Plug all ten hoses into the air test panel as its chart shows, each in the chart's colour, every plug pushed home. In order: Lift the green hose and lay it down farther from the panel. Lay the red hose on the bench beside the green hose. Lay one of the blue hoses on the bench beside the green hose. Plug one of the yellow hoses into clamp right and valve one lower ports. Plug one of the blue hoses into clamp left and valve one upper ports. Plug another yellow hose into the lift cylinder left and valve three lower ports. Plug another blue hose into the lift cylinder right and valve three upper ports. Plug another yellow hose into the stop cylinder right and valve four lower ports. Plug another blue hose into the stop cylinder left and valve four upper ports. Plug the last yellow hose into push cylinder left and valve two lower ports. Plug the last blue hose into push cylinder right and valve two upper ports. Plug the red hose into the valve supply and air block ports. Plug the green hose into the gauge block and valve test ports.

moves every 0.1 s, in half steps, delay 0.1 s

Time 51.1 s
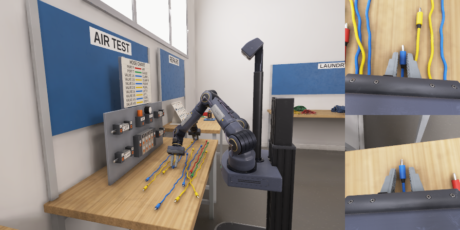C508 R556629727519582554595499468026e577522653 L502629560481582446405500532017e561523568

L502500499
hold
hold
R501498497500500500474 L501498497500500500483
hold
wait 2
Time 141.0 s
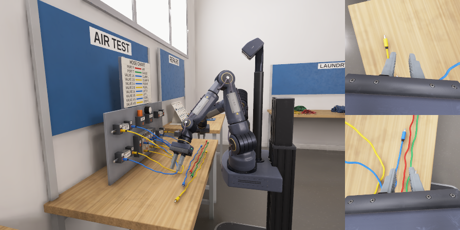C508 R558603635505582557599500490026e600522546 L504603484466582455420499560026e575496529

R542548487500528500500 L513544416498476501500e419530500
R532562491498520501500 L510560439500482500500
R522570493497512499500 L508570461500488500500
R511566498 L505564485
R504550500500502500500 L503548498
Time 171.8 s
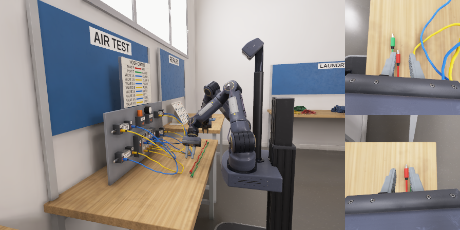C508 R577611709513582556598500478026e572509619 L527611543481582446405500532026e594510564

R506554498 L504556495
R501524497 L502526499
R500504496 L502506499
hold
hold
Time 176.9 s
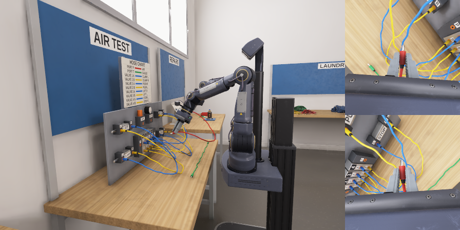C508 R535551646452584525582533546012e627493588 L504569545448585487455486588012e597491515

R442488402491466515500e518496539 L473490506506534506500
R443488404491468515500e510494546 L473490506507534503500
R443488404491468515500e498494544 L473488506507536503500
R442488402491466515500 L472488504507536503500
R443488404491466515500 L474490505505534504500
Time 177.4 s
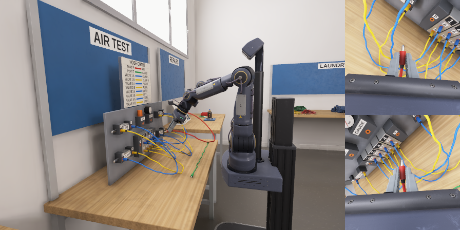C508 R518549619437577501559548565012e630492597 L496567546445583511488480597012e589492499

R442490406491468515500 L474494507505534504500
R441492407493468514500 L472498511507534503500
R434498412491470513500 L463510517507530503500
R426506422493474512500 L457524525505526504500
R421518437494480509500e415510479 L450542537502522503500
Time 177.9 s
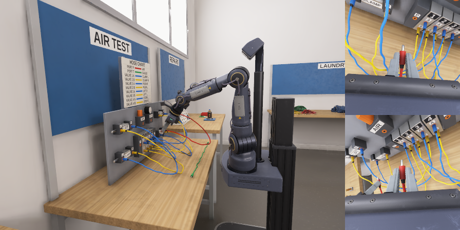C508 R498548592431568474530559575012e615492604 L485568551449580533520474594012e581493500

R418528450495486508500 L446560542501516502500
R420536468 L447572546501508502500
R427538483498498501500 L448572548
R430536488 L450570549
R431534492 L449564547
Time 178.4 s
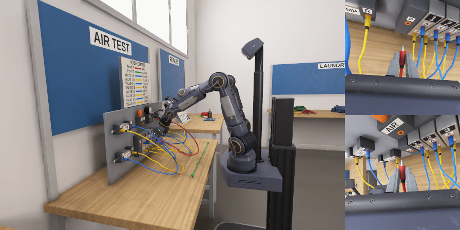C508 R478556584431565468523561576012e597496599 L471585562451579537527474593012e564497514

R435528499 L451546539
R446518504 L457528530
R472508504 L475510516
R494500502
hold
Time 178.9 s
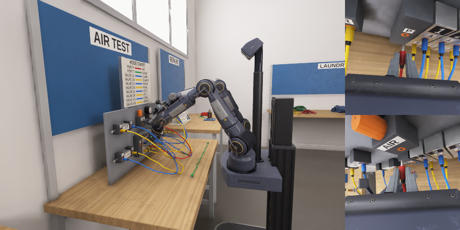C508 R464562583431565468523561576012e581503596 L460595570451579537527474593012e550505523

hold
hold
hold
R504498502 L501498502
R502498503
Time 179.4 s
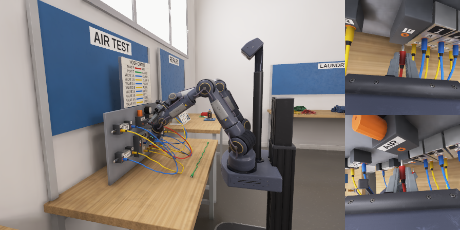C508 R465561583431565468523561576012e581503596 L460595570451579537527474593012e550505523

hold
R503500501 L503498501
hold
hold
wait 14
R492498503 L493498504499502498500
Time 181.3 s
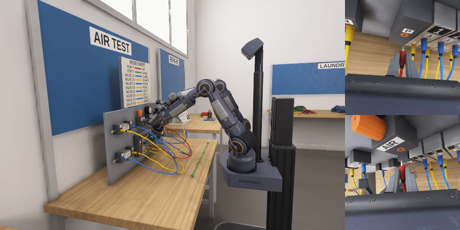C508 R465562584431565468523561576012e581503597 L460595570451579537527474593012e550505524

R483500504 L484498508
R480500506500498500500 L479500509
R483498506 L483500506499500498500
R484498505e481514493 L484496505
R485498503 L484496505
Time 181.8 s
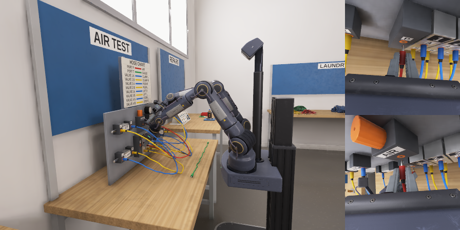C508 R460562585431565467522561576012e577506597 L456595572452580537528474593012e547507526

R483498504 L483498506
R484498508 L483498506
R478498507 L477498508
R477498508 L477498508
R477498508 L475498509
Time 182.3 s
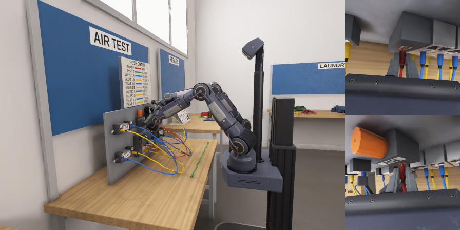C508 R457562586432566467522561576012e573509596 L453595573454581536527474593012e544510528

hold
R492498503 L491498504
R501498502 L498498501
R504498500 L503498501
R506498501 L503498501
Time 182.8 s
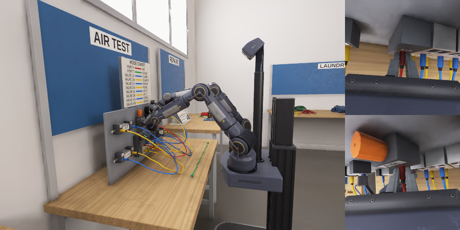C508 R456562586432565467522561576012e572509596 L451595573454581536528474593012e544510528

hold
hold
R504498500500502500514 L503498501501500502514
hold
hold
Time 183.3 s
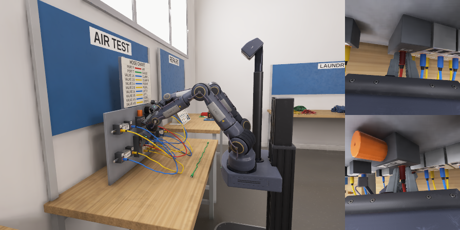C508 R456562586431565468522561576012e573509596 L451595573453580537528474592012e544510527

hold
L503496501
R503496501
hold
Le495502492
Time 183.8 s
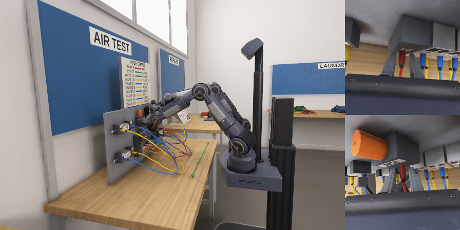C508 R456562586431565468523561576026e573508596 L452595573452580537528474592026e544510527

Le490504480
Le489504476
R510492505 L507490496e494498473
R530474514 L522468486e516482469
R554462525500502500500 L540448477498496501500e542468473
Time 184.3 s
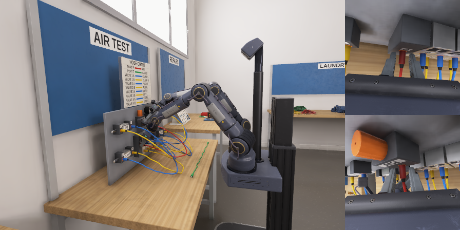C508 R456561587431565468523561576026e574508596 L452594573452580537528474592026e543509522

R577468534502510496500 L558440472497490499500e564458485
R586484542505518492500 L567446471496482498500
R594496547505522490500 L573450470496476498500
R595506548507524488500 L576458470496474498500
R595510551507526488500e574480479 L573466470495472496500
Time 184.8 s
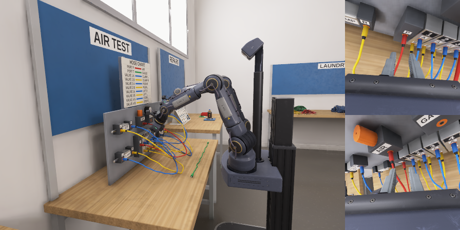C508 R476555596431569477534558574026e593498597 L467580565449581529516476596026e561498518

R595516555507530488500 L572472468493470497500
R593520559509530487500 L569478470493470497500
R589524564507530486500 L564488471493470497500
R584528567507528486500 L557498470493470497500
R580532570509528487500 L553506471493470497500
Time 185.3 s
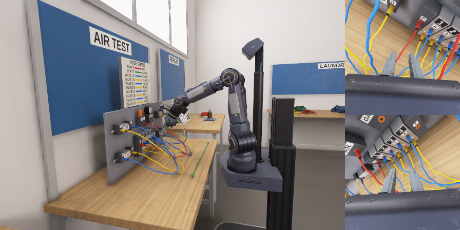C508 R502560611436577499558549565026e612494592 L486573557445583511489480597026e581493518

R577536572509530487500 L548514471493470497500
R573538577509530487500 L545522474493470497500
R570542579509530487500e495510463 L540530474496470498500
R568544580509530487500e485510465 L538534473496470498500
R567544578509530487500e477510472 L535534473494470499500
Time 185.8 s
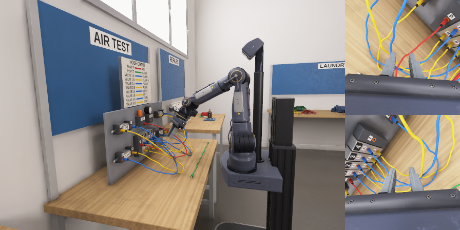C508 R522571631448583520578538549026e617495585 L498578549447584492462485591026e592493525

R568546580506530487500e470510479 L536534475493470497500
R567546578506530487500e461510484 L537534476493470497500
R565542575509528487500 L535534477496472498500
R569544577509528487500 L536536475496472498500
R566542574507528488500 L536534475495472496500
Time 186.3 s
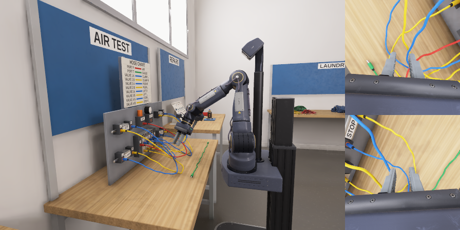C508 R540583652466586537593525528026e609497580 L507588542453585474438490578026e597496538

R568544575507530488500 L537534476495470496500
R566544574509530487500e438512521 L539534475493470497500
R568542575509528487500e434514530 L538536473494470499500
R569542574507528488500 L539536475496470498500
R568542573507528488500 L539534475495472496500
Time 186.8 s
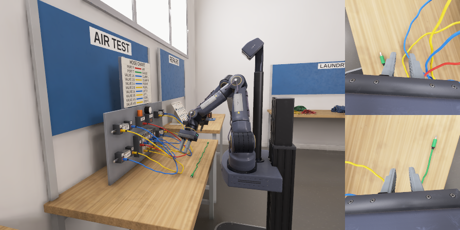C508 R558596672488586549599513503026e593500586 L517598536465584458419495558026e599502551

R567542571507528488500 L537534476495472496500
R568544573507528488500 L537536476496470498500
R560548564507526488500 L535542480496474498500
R547562548506520491500 L528558484496480498500
R531570533504512495500 L519570488497486499500
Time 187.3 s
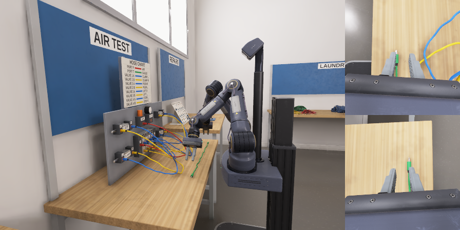C508 R576608692511583554597502477026e572508601 L526608529480582447406499535026e597508561

R516568514502506499500 L509568492
R506552501 L505552497
R501524494 L502526499
R500504496
hold
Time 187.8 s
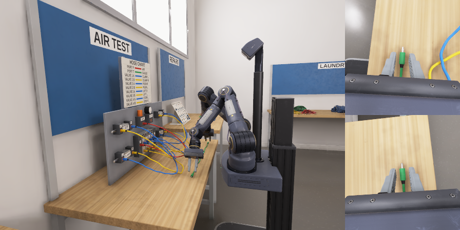C508 R580624696516582555596500471026e563517613 L529624528484582444404500529026e589517571

hold
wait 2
R501496497 L501498497
hold
L501500497
R501498497
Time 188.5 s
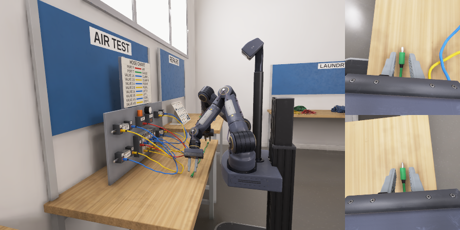C508 R580623696516582555596500471026e563516613 L528623528483582445404500529026e589517571

hold
hold
R502508499 L502510499
R501520497502500499500 L502522499502498499500
R501524497 L501524497
R501520497 L501520497
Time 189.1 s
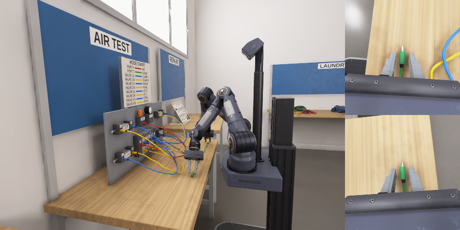C508 R579626696516582555596500471026e562518613 L528626528484582445404501528026e587518572

R502512499 L502514499
L502504499
hold
R501498497
R501498497500500500474 L501500497500500500474
hold
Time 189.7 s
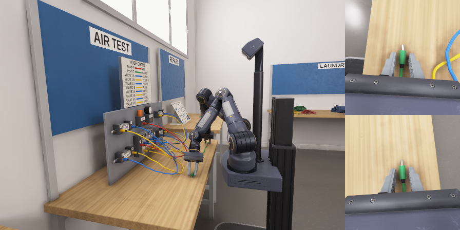C508 R580629696516582555596500471026e560520615 L528629528484582445404500528026e585520573

R502498499
L502498499
hold
hold
R501496497 L502498499
R501474497 L502474499
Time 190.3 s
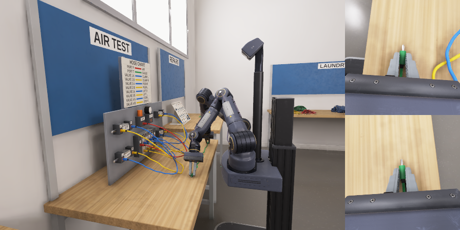C508 R580629696517582555596500471012e560520615 L528629528484582445404501528012e585520573

R500444496 L501442502
R495424489498496501500 L498416508502504503500
R488420484498490501500 L494404513504510502500
R482422483500488500500 L492400517504512502500
R477420479499486503500 L489394519505514504500
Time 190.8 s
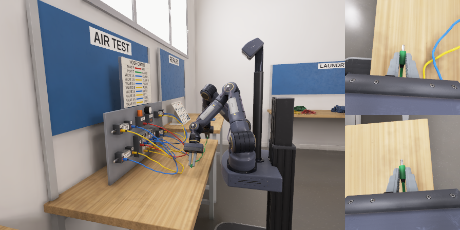C508 R578615694514582555597500475012e568512605 L528613530482583447405499532012e595510564

R476424477499484503500 L489396519506516506500
R476422477499482503500 L488392522508516505500e535452404
R476424477499482503500 L486394523505516504500e522458401
R475424476499484503500 L486394523505516504500e521472415
R471426473497480502500 L485396529508520505500
